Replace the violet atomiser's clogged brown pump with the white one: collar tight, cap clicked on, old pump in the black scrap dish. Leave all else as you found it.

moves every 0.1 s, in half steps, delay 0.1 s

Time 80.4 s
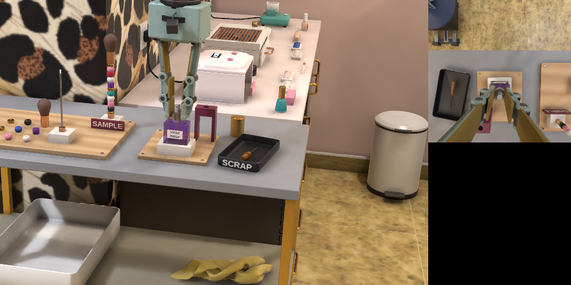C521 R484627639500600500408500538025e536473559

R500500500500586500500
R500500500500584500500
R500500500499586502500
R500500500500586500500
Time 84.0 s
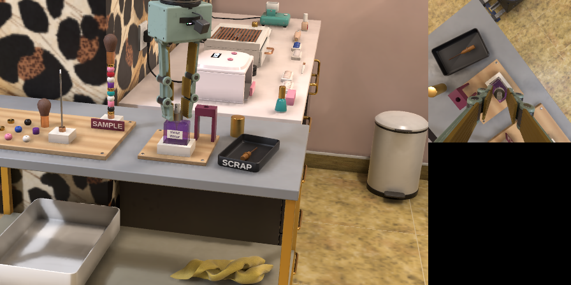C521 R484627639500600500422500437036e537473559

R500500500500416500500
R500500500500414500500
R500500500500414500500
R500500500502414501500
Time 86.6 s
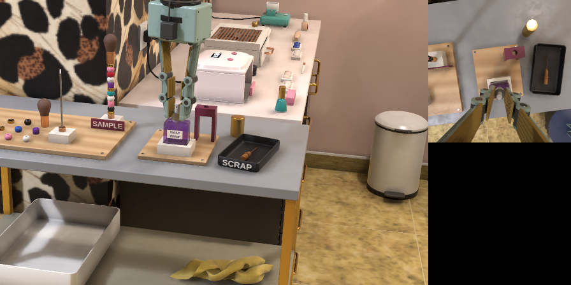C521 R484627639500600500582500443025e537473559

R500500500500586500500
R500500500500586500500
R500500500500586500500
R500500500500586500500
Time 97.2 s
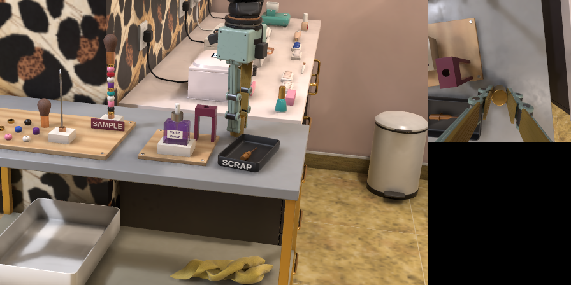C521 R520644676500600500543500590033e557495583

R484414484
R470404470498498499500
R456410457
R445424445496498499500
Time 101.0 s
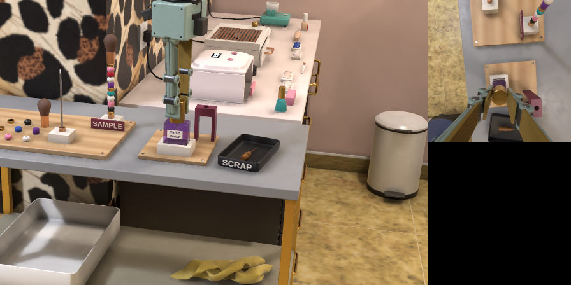C521 R483626639500600500538500592045e537472559

hold
hold
hold
R500498500
R500486500
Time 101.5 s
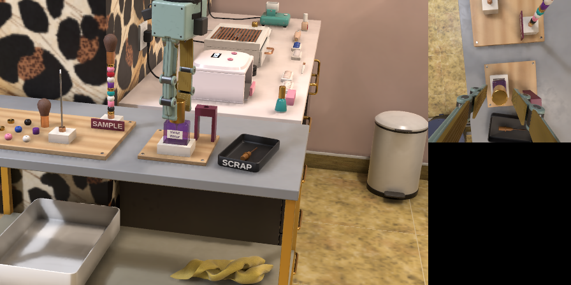C521 R484625639500600500538500592065e537472559

R500468500
R500438500
R500416500
R500402500
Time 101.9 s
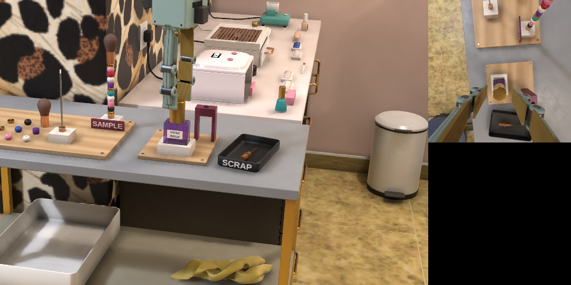C521 R484614639500600500538500592065e539466555

R500406500
R499428502
R500454500
R500480500
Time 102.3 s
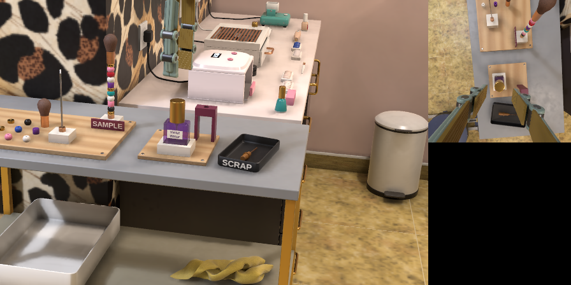C521 R484599639499600501538500592065e542459552

hold
hold
hold
hold
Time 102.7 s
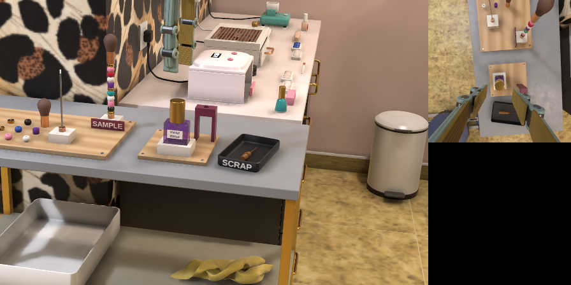C521 R484598639500600500538500592065e542459551

hold
hold
hold
hold
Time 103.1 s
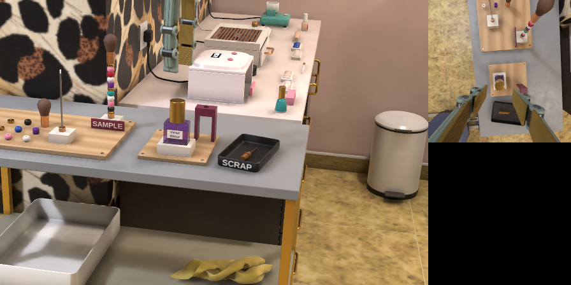C521 R484598639500600500538500592065e542459551

hold
hold
hold
hold
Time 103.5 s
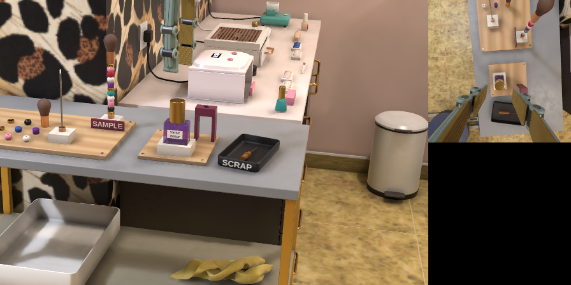C521 R484598639500600500538500592065e542459551

done
